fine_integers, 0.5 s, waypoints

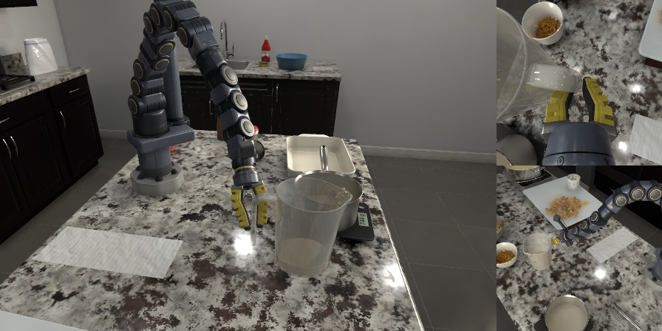R 556 -29 200, 67 -29 -69, -52 -84 -15, 6. Camera 948 -329 565, -71 53 -46, 59 81 0
55586,-2892,19963,26773,-8623,12098,592

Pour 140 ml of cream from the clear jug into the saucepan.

58583,-4649,11167,26112,-9619,12044,39
